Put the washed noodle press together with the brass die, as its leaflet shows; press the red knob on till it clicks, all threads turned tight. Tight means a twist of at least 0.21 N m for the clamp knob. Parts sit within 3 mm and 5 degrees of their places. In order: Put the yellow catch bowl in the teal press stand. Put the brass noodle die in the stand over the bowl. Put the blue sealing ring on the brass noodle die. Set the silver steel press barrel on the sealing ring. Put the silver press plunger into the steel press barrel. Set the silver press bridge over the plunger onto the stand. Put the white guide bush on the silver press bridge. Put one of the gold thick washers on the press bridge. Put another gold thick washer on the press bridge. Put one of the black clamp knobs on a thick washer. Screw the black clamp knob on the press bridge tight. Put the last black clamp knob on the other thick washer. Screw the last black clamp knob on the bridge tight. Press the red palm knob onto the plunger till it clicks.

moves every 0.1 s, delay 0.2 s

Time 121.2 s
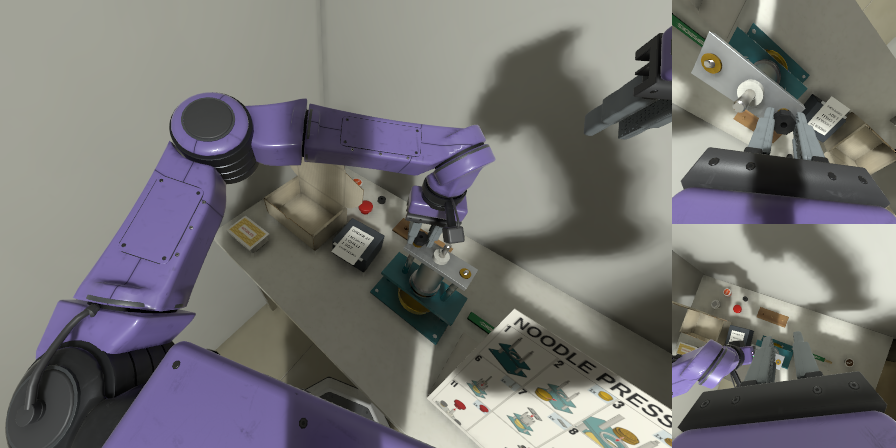C553 R585544318511586549598500478028e614525221 L546614323500600500405500532029e463549318

L500501501500514500500
hold
hold
hold
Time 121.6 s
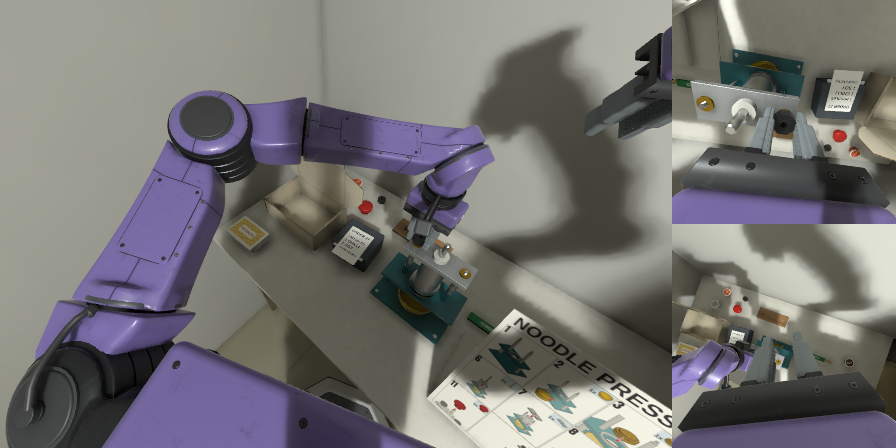C553 R585544318511586549598500478028e614525221 L546614323500600500428500569029e463548318

L500500500500500500500
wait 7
L500500500500500500510
L500500500500500500509
hold
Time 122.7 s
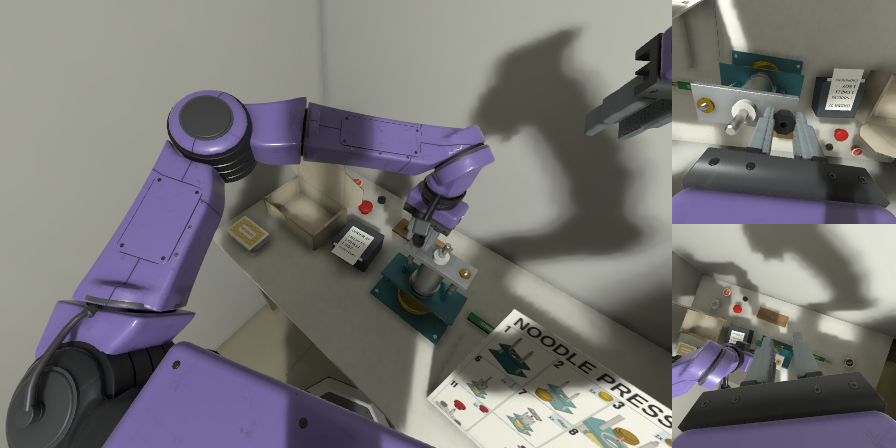C553 R585544318511587549598500478028e614525221 L546614323500600500428500570029e463548317

hold
L500500500500497500500
L500501500500484500500
L500501501500469500500
L501501501500452499500
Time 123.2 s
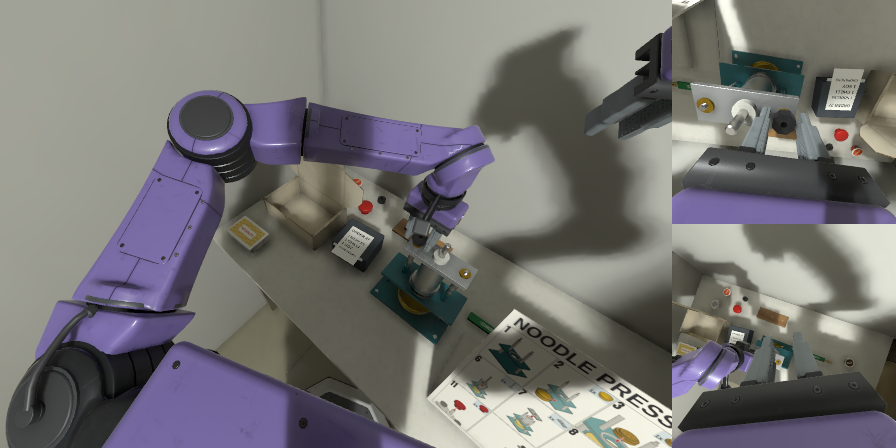C553 R585544318511587549598500478028e614525221 L546614323500600500428499569038e463548317

L501500501500441499500
L500500500500434500500
L499500500499431500500
L500500499500430500500
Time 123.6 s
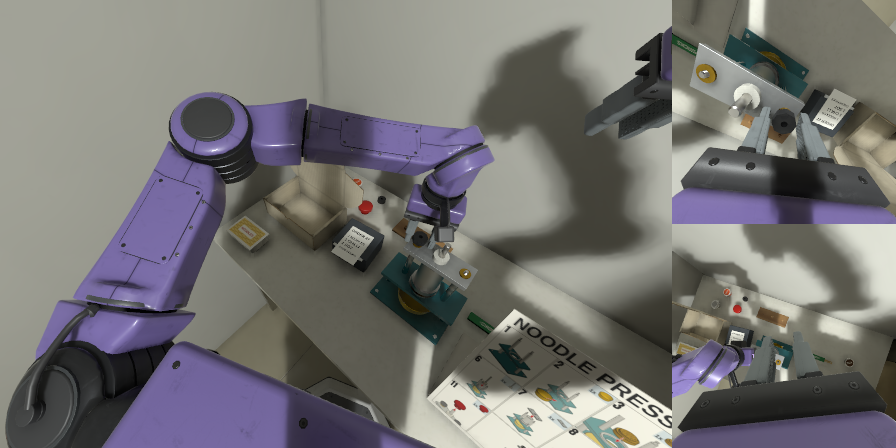C553 R585544318511587549598500478028e614525221 L546614323500600500407500537038e463549318

L500500500500430500500
L500500500500431500500
L500500500500431500500
L500500500500431500500
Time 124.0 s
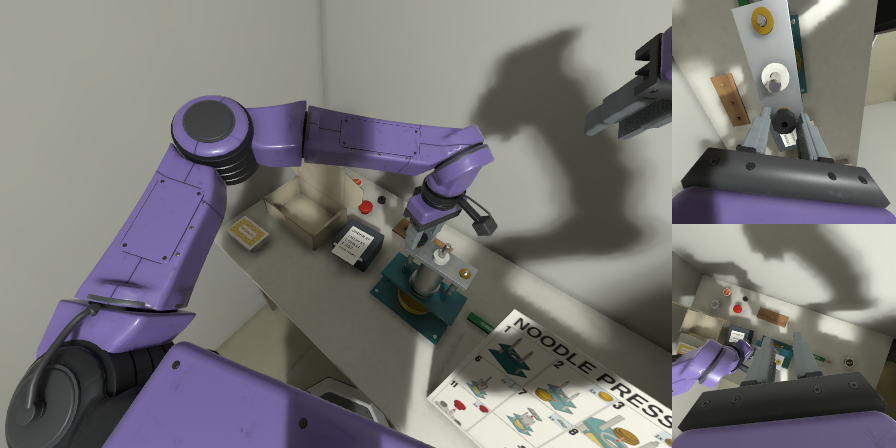C553 R585544318511587549598500478028e614525221 L546614323500600500415500448038e463550318

L500500499500430500500
L500500500500430500500
L500500500500431500500
L500500500500431500500
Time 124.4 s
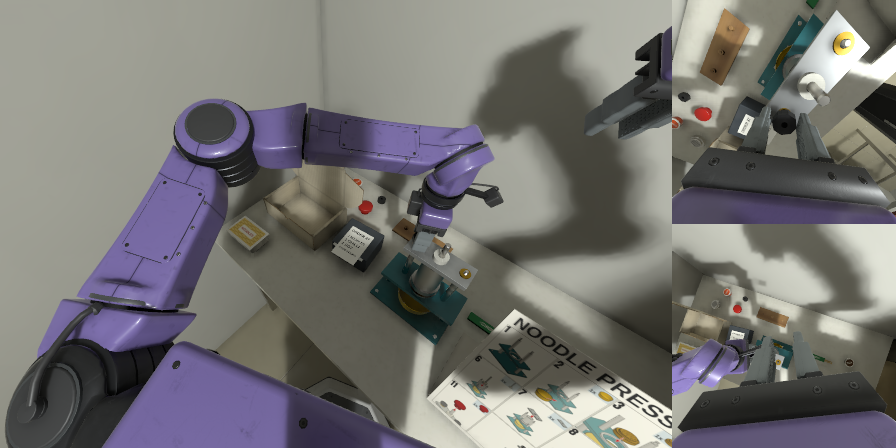C553 R585544318511587549598500478028e614525221 L546614323500600500482500402038e463551319

L500500500500431500500
L499500500500430500500
L499500500500430500500
L500500500500430500500
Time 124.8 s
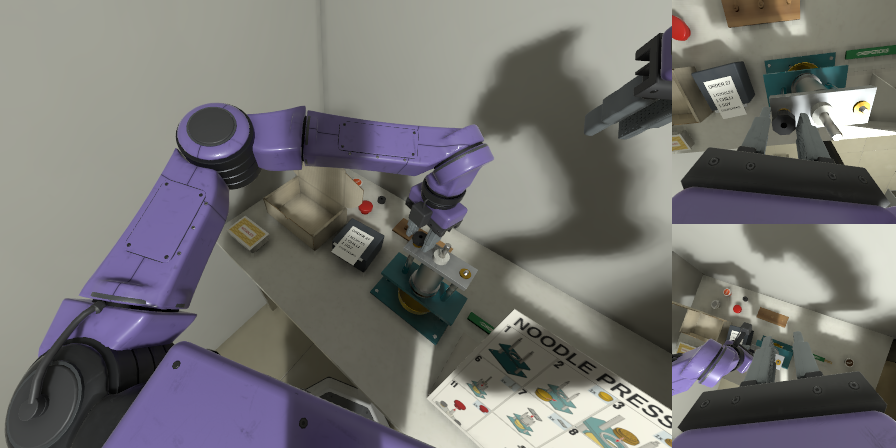C553 R585544318511587549598500478028e614525221 L546614323500600500552499414038e462553319

L500500500500431500500
L500500500500431500500
L500500500500431500500
L500500500500431500500
